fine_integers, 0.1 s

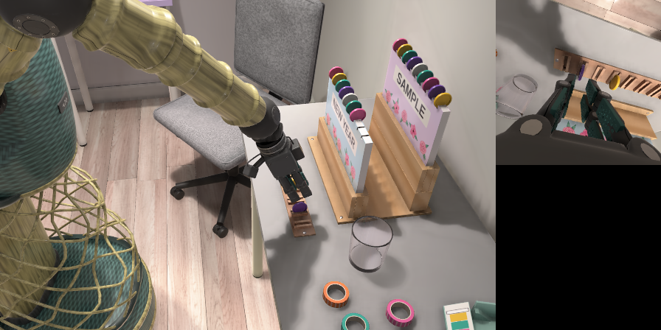R 774 -170 95, 39 7 -92, -17 99 0, 21. Camera 702 -958 874, -4 74 -67, 100 4 -2
77376,-17013,9478,-2340,27230,490,2097

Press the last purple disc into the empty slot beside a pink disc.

77373,-16982,9574,-2335,27231,482,2099
